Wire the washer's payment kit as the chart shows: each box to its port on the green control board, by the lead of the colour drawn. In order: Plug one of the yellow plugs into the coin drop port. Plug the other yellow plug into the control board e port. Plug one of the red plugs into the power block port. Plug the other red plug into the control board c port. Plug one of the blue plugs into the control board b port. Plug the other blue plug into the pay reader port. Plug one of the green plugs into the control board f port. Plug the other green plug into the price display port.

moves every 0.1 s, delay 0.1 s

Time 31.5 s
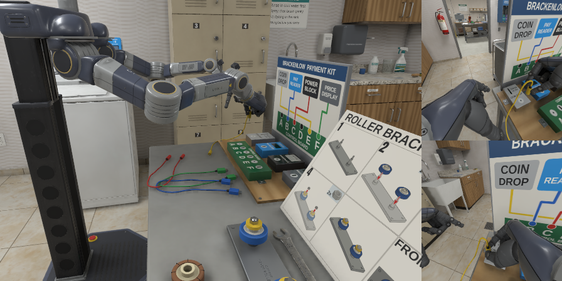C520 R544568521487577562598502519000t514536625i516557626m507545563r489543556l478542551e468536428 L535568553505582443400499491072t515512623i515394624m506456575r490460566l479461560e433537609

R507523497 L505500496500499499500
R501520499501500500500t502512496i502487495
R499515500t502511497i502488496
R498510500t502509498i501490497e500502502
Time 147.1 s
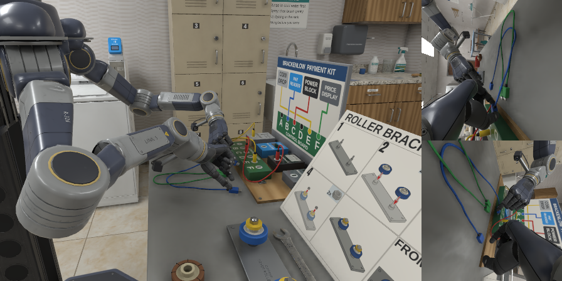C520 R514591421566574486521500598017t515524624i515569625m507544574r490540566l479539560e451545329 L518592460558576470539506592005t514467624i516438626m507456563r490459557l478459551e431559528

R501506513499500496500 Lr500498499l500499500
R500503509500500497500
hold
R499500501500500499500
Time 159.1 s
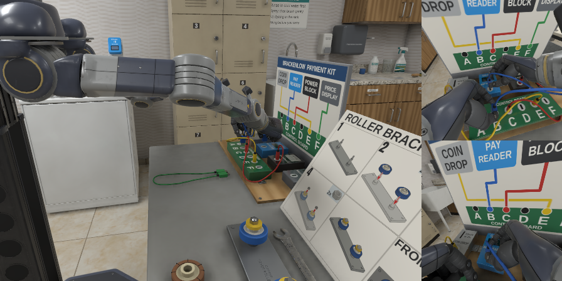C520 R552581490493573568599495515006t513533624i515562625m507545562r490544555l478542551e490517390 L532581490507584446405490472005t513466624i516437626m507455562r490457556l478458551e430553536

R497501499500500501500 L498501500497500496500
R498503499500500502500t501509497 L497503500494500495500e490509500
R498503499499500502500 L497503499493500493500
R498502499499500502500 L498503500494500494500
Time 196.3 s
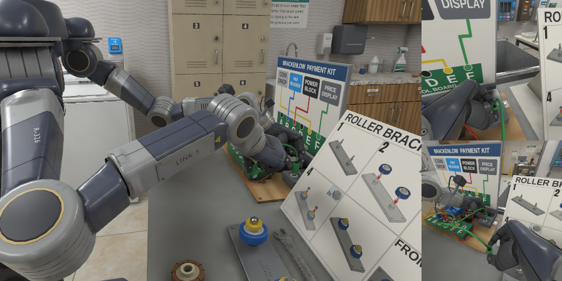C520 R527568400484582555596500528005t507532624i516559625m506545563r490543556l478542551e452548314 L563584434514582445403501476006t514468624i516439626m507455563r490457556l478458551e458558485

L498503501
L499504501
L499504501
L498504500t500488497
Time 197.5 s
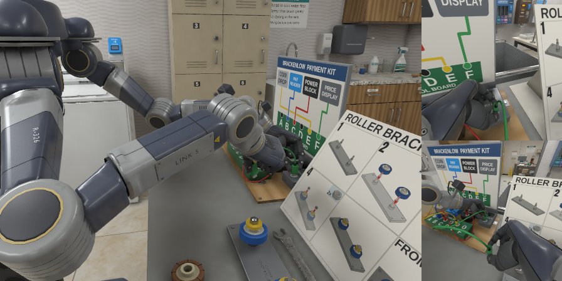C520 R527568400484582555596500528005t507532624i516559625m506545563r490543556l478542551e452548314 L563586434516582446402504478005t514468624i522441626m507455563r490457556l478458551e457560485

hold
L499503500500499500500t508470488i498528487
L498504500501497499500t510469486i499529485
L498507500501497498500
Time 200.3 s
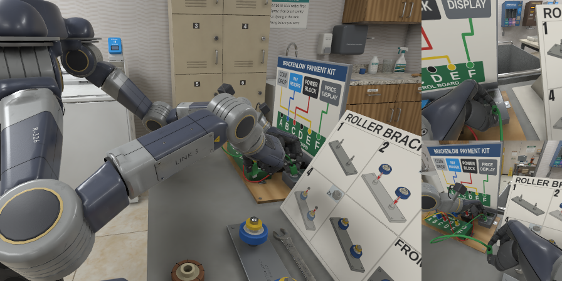C520 R527568400484582555596500528005t507532624i516559625m506545563r490543556l478542551e452548314 L563586433523583449405507468006t510471625i517444624m507455563r490457556l478458551e455562484

L500505502499496504500
L500506502499496504500
L500506502500496504500
L500506502500496504500
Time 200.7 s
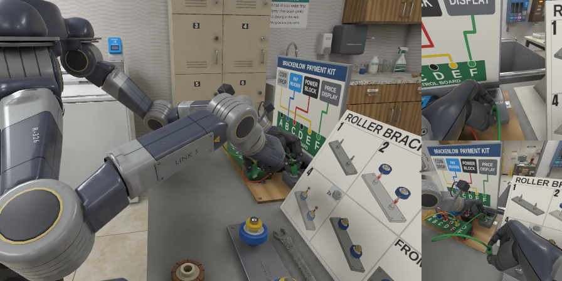C520 R527568400484582555596500528005t507532624i516559625m506545563r490543556l478542551e452548314 L563586434522583449407502463006t510471625i517444624m507455563r490457556l478458551e457561482

L500506502500496503500
R500500501 L499506502500497502500
hold
L499506501
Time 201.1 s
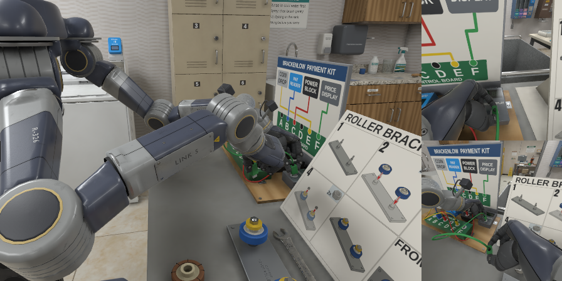C520 R527568400484582555596500528005t507532624i516559625m506545563r490543556l478542551e452548315 L564586434522583449409499459006t509471625i517445624m507455563r490457556l478458551e457560481

hold
hold
L500505502500500503500
L501504502500501504500
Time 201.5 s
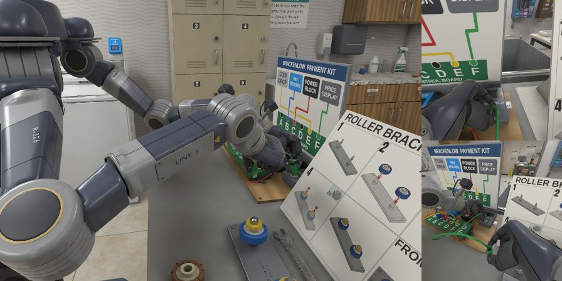C520 R527568400484582555596500528005t507532624i516559625m506545563r490543556l478542551e452548315 L564586434522583449409499459006t509471625i517445624m507455563r490457556l478458551e458560481

L501505502499501505500
L501505502499501505500
L501505502500501506500
L501505502500501506500
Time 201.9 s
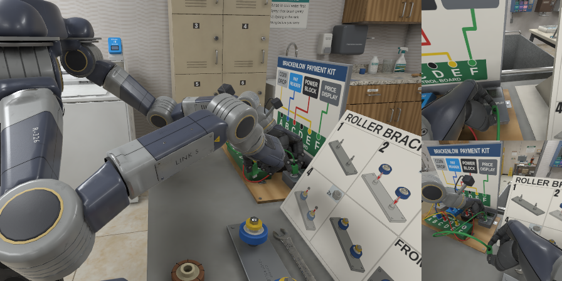C520 R527568400484582555596500528005t507532624i516559625m506545563r490543556l478542551e452548315 L564586434515584448408492461007t510471625i516444624m507455563r490457556l478458551e460557481

L501506502499501506500
L501506502499501505500
hold
hold
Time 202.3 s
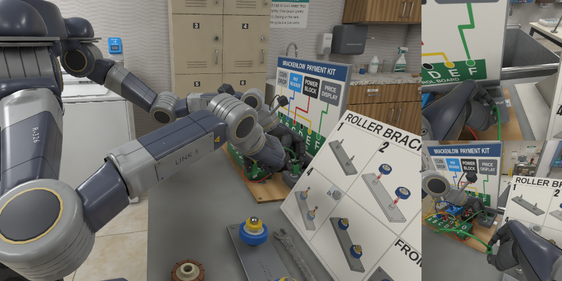C520 R527568400484582555596500528005t507532624i516559625m506545563r490543556l478542551e452548315 L565586434509584446408486463007t511471625i516444624m507455563r490457556l478458551e463553479

hold
hold
hold
hold
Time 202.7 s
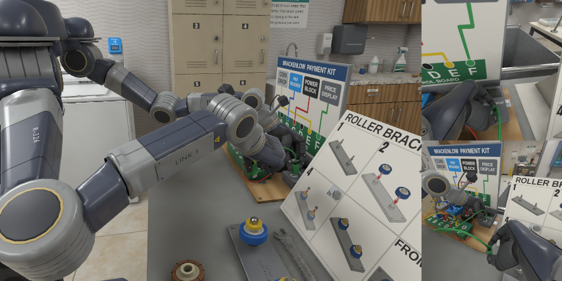C520 R527568400484582555596500528005t507532624i516559625m506545563r490543556l478542551e452548315 L565586434509584446408486463007t511471625i516444624m507455563r490457556l478458551e463553479

L500505502500499503500
L500505502500499505500
L500506501500497504500
L499506501500494502500
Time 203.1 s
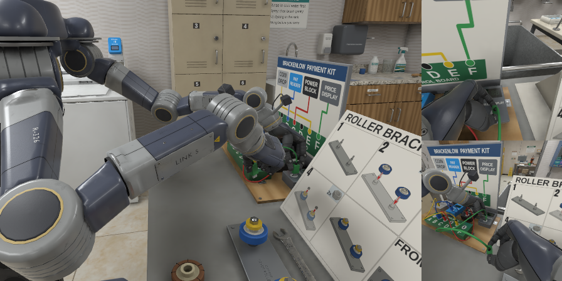C520 R527568400484582555596500528005t507532624i516559625m506545563r490543556l478542551e452548315 L565586434506584446409482462007t511471625i516444624m507455563r490457556l478458551e464551479

L498506502500496502500
L498507501500501501500
L499507501501506501500
L499507502501508501500
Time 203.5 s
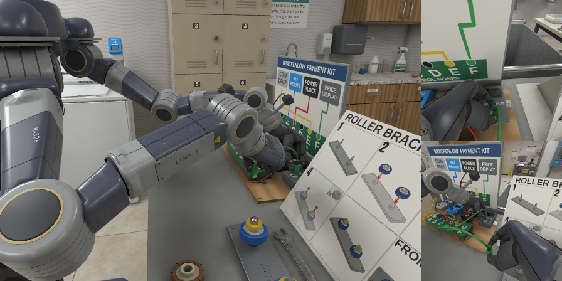C520 R527568400484582555596500528005t507532624i516559625m506545563r490543556l478542551e452548315 L566586434506584446410481460007t511471625i516444624m507455563r490457556l478458551e464551478

L498507501501506501500
hold
L497507501500498500500
L497508500500496500500
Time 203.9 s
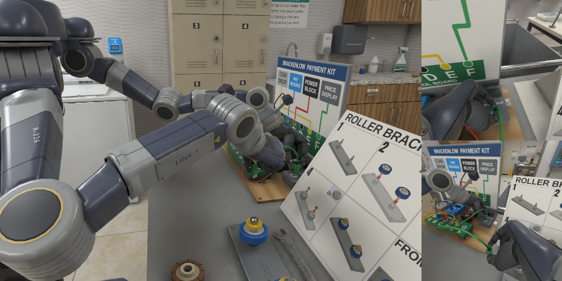C520 R527568400484582555596500528005t507532624i516559625m506545563r490543556l478542551e452548315 L566586434503584446408481466007t512471625i516444625m507455563r490457556l478458551e465549478

L496510500501497499500e497505503
L496513500502498499500
L496515501502499499500
L496517500503500499500
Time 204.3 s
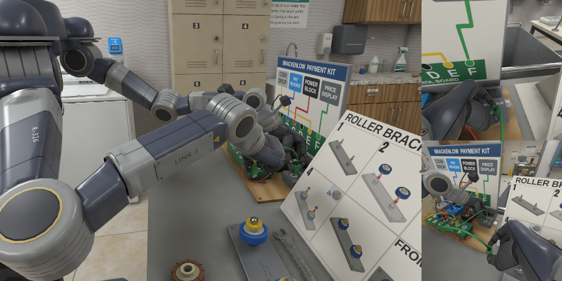C520 R527568400485582555596500528005t507532624i516559625m506545563r490543556l478542551e452548315 L565586434508584446409485462007t512471625i516444624m507455563r490457556l478458551e464551479

L496519500503500499500
L496521500502500500500
hold
L496511500501500501500
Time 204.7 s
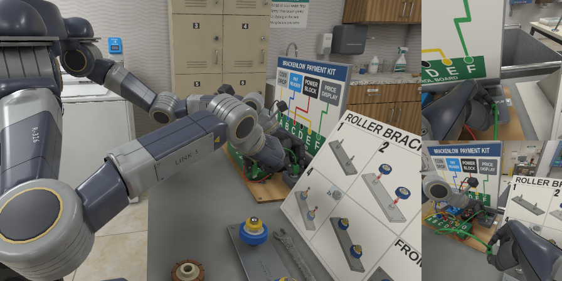C520 R527568400484582555596500528005t507532624i516559625m506545563r490543556l478542551e452548315 L565589434510585448408488462007t513472625i516445624m507455563r490457556l478458551e463553480

hold
hold
hold
hold
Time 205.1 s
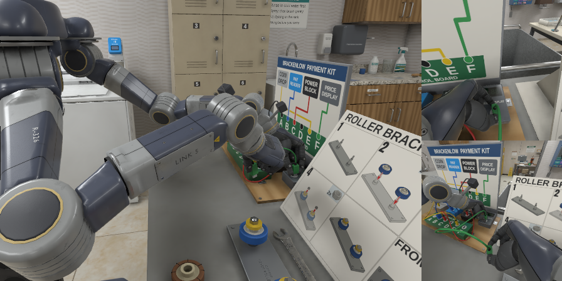C520 R527568400485582555596500528005t507532624i516559625m506545563r490543556l478542551e452548315 L565589434511585449408489462007t513472625i516445624m507455563r490457556l478458551e462554480

hold
L496508500
L496506500
L497504500
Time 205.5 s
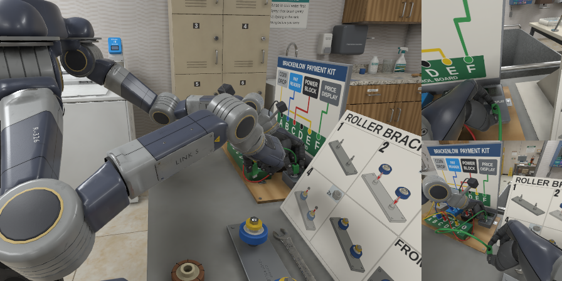C520 R527568400484582555596500528005t507532624i516559625m506545563r490543556l478542551e452548315 L565589434511585449408489462007t513472625i516445624m507455563r490457556l478458551e462554480

L497503501
L496502501
hold
L497503500
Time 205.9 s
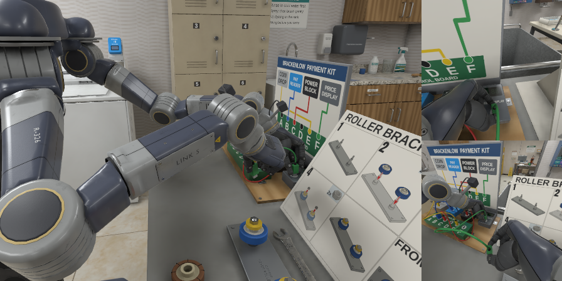C520 R527568400484582555596500528005t507532624i516559625m506545563r490543556l478542551e452548314 L565589434510585449408488462007t512471625i516444625m507455563r490457556l478458551e462554480

hold
hold
L498500501
L498498501499501502500
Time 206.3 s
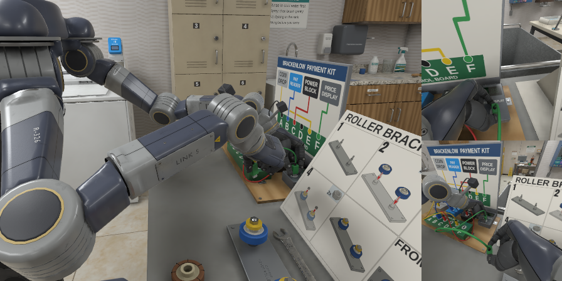C520 R527568400484582555596500528005t507532624i516559625m506545563r490543556l478542551e452548314 L565589434510585449408488462007t512471625i516444625m507455563r490457556l478458551e462554480

L499498501498503503500
L500498501498505504500t506472490i504521490
Lt505481494i502513495m500500499l500499500
L499499501499501501500t505482495
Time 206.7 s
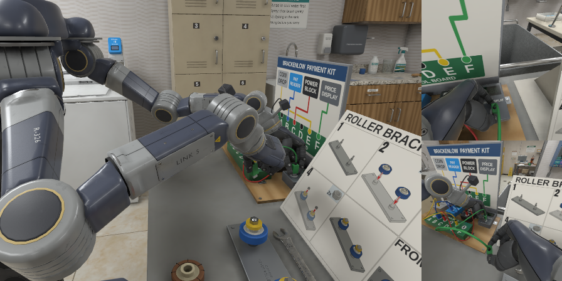C520 R527568400484582555596500528005t507532624i516559625m506545563r490543556l478542551e452548314 L565588434503585447407483467007t512471625i516444625m507455563r490457556l478458551e464552479

L498499501t504482495
Lt503483495m500500501
hold
hold
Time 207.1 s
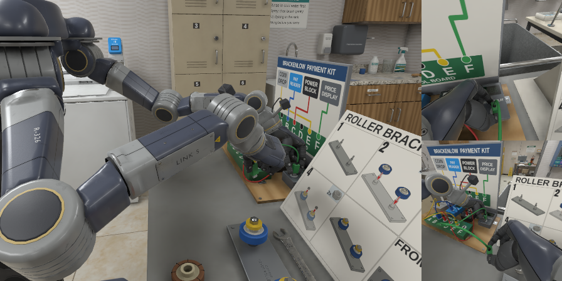C520 R527568400484582555596500528005t507532624i516559625m506545563r490543556l478542551e452548314 L565589434503584446407482467007t514471625i516442625m507455562r490457556l478458550e464551479

L499500500500500499500
L498501500
L498502501500500498500
L498502501
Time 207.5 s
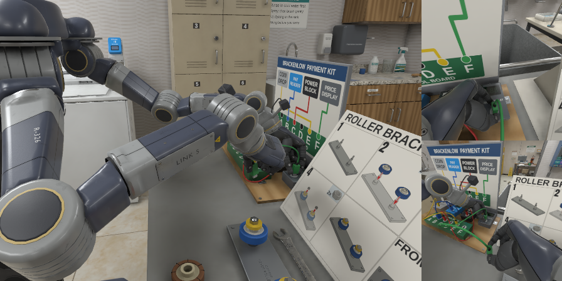C520 R527568400484582555596500528005t507532624i516559625m506545563r490543556l478542551e452548314 L565589434504584446407483467007t514471625i516442625m507455563r490457556l478458550e464551479

L498503501500500499500t502484496i503516494l501501500
L498504500501500499500t501480494i503519492
Lt501477493i504521491
Lt502474491i505524489
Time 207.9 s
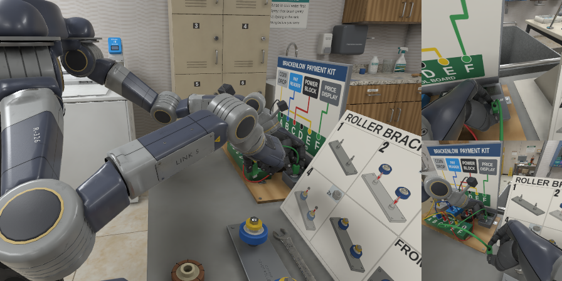C520 R527568400484582555596500528005t507532624i516559625m506545563r490543556l478542551e452548314 L565589434506585447407486467007t514471625i516443625m507455563r490457556l478458551e463553480

Lt503471489i505526487
Lt504468488i506529485
Lt504467487i506530484
L498503501500501500500
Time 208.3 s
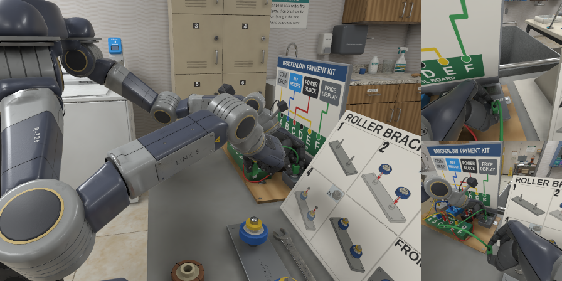C520 R527568400484582555596500528005t507532624i516559625m506545563r490543556l478542551e452548315 L565589434506585447407486467007t513471625i516443625m507455563r490457556l478458550e463553480

L498502501500502499500
L498502501500502498500
L498502501500502498500
L498502501500503498500
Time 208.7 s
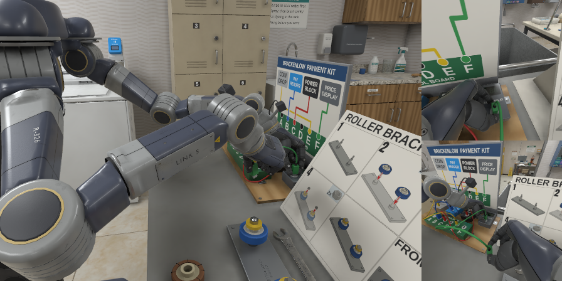C520 R527568400484582555596500528005t507532624i516559625m506545563r490543556l478542551e452548315 L565589434506584447406488469007t513471625i517444625m507455563r490457556l478458550e462554480

L498503501
L498504501499501499500
L498505501
L498507501
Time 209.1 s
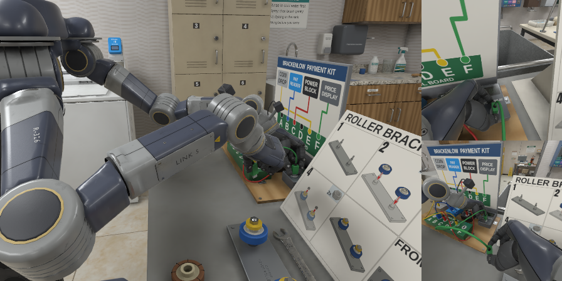C520 R527568400484582555596500528005t507532624i516559625m506545563r490543556l478542551e452548314 L565589434507584446405490472007t513471625i517444625m507455563r490457556l478458550e462555481

L498508501
L497508501
hold
hold
hold
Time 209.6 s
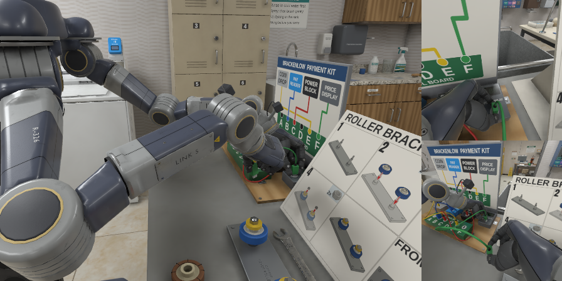C520 R527568400484582555596500528005t507532624i516559625m506545563r490543556l478542551e452548315 L564590434507583445405490472007t513471625i517444625m507455563r490457556l478458550e461555481

L498510501
L498511501
L497513501
L497514501
Lt505465486i505528486
hold
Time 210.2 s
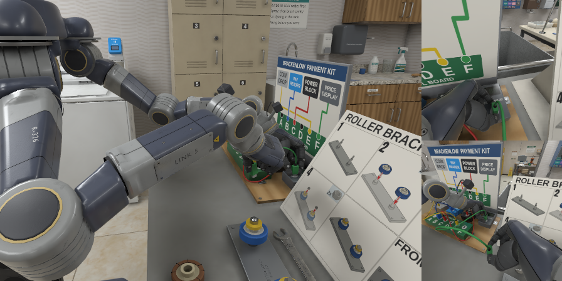C520 R527568400485582555596500528005t507532624i516559625m506545563r490543556l478542551e452548315 L565590434508583445404490472007t513471625i517444625m507455563r490457556l478458550e461555481

hold
L498512501
L498508501
L498505500
L498503501501500501500
L498502501
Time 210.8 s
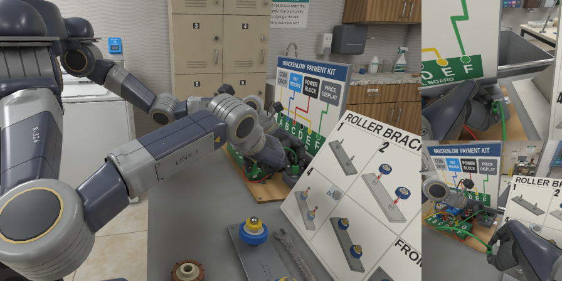C520 R527568400484582555596500528005t507532624i516559625m506545563r490543556l478542551e452548315 L565590434507583445405490472007t513471625i517444625m507455563r490457556l478458550e462555481

hold
hold
Lt503482495i503515494
Lt500501500i500501500
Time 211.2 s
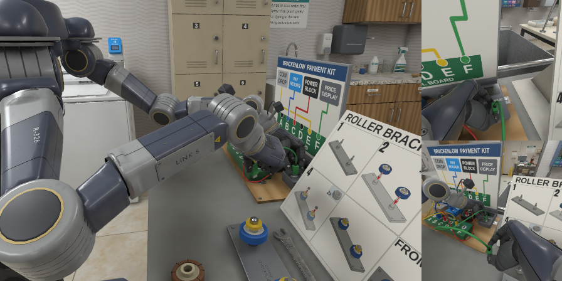C520 R527568400484582555596500528005t507532624i516559625m506545563r490543556l478542551e452548314 L565589434507584446405490472007t513471625i516444625m507455563r490457556l478458550e462555481

Lt500502500i499499500
Lt500502500i499497500
Lt500502500i499496500
Lt501504499i499490500m500500502r500501502l500501501
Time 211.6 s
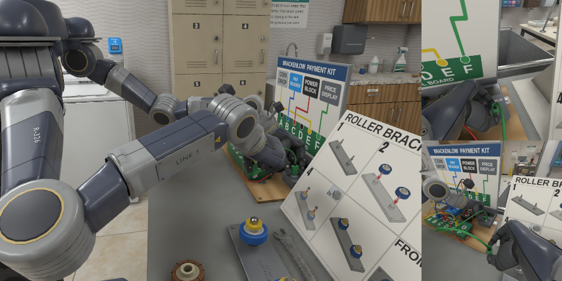C520 R527568400484582555596500528005t507532624i516559625m506545563r490543556l478542551e452548314 L565590434507584446405490472011t513474625i517443625m507455563r490457556l478458550e462555481

Lt502503499i498488500m500502506r500504503l501502505
L498502501t502499500i498487501m499501504r500501505l500501504
Li497488502m499501507r500501504l500501503
Lt501497500i498489502r500499505l500501504
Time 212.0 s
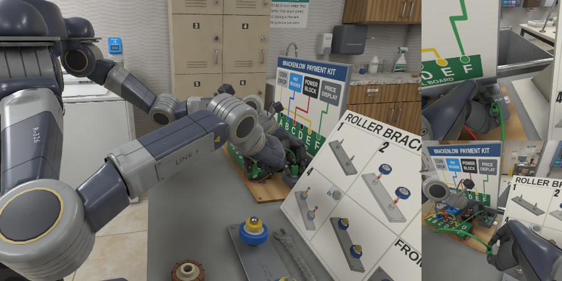C520 R527568400484582555596500528005t507532624i516559625m506545563r490543556l478542551e452548314 L564589433507584446404490472015t514476625i516436624m506456568r490459560l478460555e461555481

Li498490502m500500505l501501504
Li498490502r500499503l501500504
L499502502500501500500m500500502r500500502
L498499502500502499500i498490502
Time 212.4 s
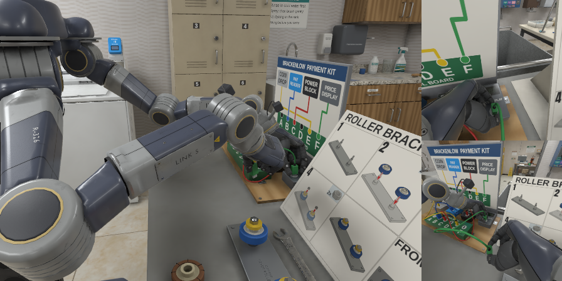C520 R527568400484582555596500528005t507532624i516559625m506545563r490543556l478542551e452548315 L564589433507584446404490473014t515474624i515433625m506456573r490459564l479461559e461555481

L497496502499503498500r500501501
L497494502498504496500
L497493501498504495500i500501500
L497492501498504495500i501507499
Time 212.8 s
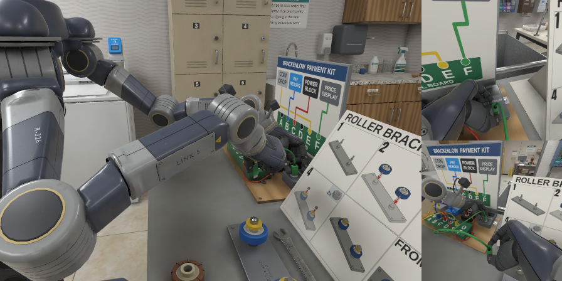C520 R527568400484582555596500528005t507532624i516559625m506545563r490543556l478542551e452548315 L564588434508582444403494478018t515474624i514424627m506457574r490459566l479461560e460556482

L498493501498503496500i501508499
hold
hold
hold
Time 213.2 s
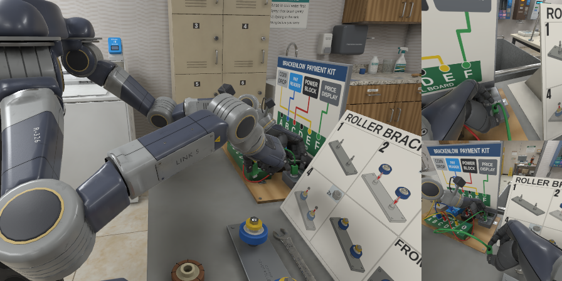C520 R527568400484582555596500528005t507532624i516559625m506545563r490543556l478542551e452548314 L564586434509581442402498481015t515474624i515432626m506457574r490460566l479461560e459558483

hold
L498499501t500496500i500506500
L497499501
Lt500496500i501506500
Lt500496500i501507500
